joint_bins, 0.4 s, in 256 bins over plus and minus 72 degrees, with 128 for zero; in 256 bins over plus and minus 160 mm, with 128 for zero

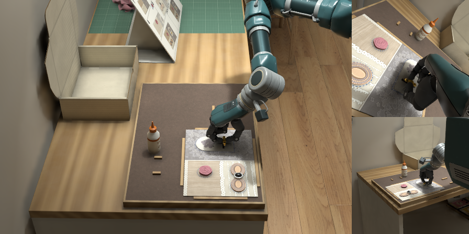R joints 86 42 -111 131 -146 80 -79, 438 -59 817, 1 -1 -100, 100 -1 1, 1, tips 18 34 106, 19 56 108, 7 44 64, -10 42 57, -22 42 52. Torso joints 628. Base. Camera 507 1067 1833, 4 -77 -63, -100 -3 -3

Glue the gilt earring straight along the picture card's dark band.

128 127 128 127 128 128 129 0 128 128 128 128 128 128 128 128 128 128 128 128 128 128 128 128 128 128 128
